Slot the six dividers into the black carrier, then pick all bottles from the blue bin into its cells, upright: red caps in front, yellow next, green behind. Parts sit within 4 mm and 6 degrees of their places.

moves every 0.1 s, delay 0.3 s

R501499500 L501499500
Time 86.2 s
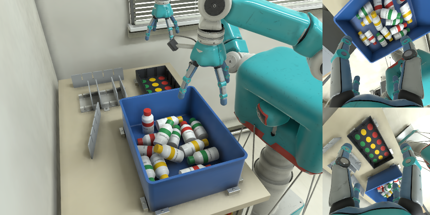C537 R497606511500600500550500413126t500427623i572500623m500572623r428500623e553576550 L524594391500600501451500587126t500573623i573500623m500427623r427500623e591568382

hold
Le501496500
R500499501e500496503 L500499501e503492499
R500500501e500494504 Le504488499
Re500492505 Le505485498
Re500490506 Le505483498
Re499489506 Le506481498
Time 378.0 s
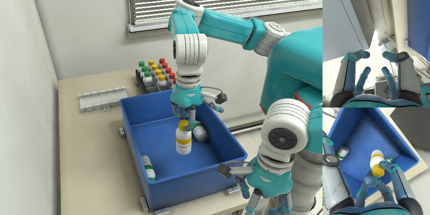C537 R512617387500600500403500475072t500397601i518500627m500483579r482500627e516569459 L547625328501600501428501570043t500528623i528500623m500472623r472500623e611558299

R493499559501512500500e510498555
R493500560500511500500e515499556
R493499560500511500500e519501555
R494500560501512500500e523502551
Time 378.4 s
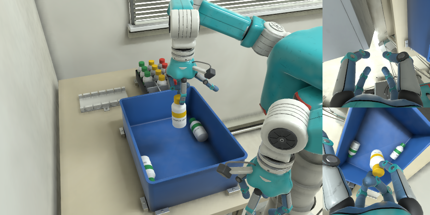C537 R509612409500600500400500493072t500397601i518500627m500483579r482500627e517567481 L547626328501600501428501570043t500528623i528500623m500472623r472500623e611558299

R494500559501512500500
R493499559500511500500
R493499560500511500500
R493500559500512500500
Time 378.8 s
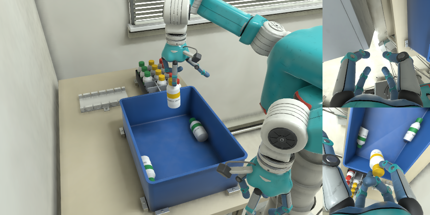C537 R506613435500600500401500511072t500397601i518500627m500483579r482500627e526567504 L547626328501600500428501570043t500528623i528500623m500472623r472500623e611558299

R493500558501512500500
R494501556501511500500
R494504551500509500500
R495507541500507500500
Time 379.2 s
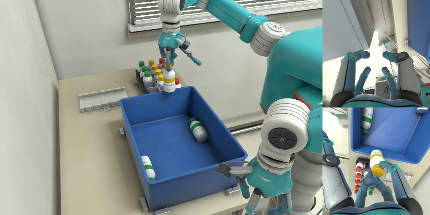C537 R503613460500600499404500528072t500397601i518500627m500483579r482500627e539569523 L547625328501600500428501570043t500528623i528500623m500472623r472500623e611558299

R497509531500506500500
R498510519500504500500
R499509511501502500500
R500506504501501500500
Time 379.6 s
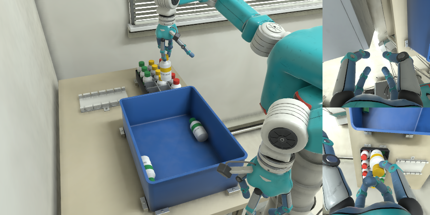C537 R500616482500600500409500541072t500397601i518500627m500483579r482500627e552570532 L547625328501600500428501570043t500528623i528500623m500472623r472500623e611558299

R501503501
hold
hold
hold
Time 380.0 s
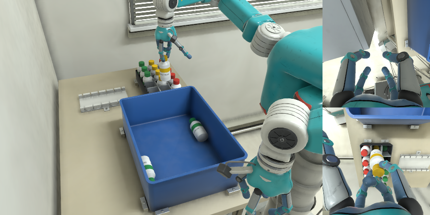C537 R499620488500600500411500545072t500397601i518500627m500483579r482500627e555570534 L547626328501600500428501570043t500528623i528500623m500472623r472500623e611558299

R500506500
R500513500
R500516500
R500515500
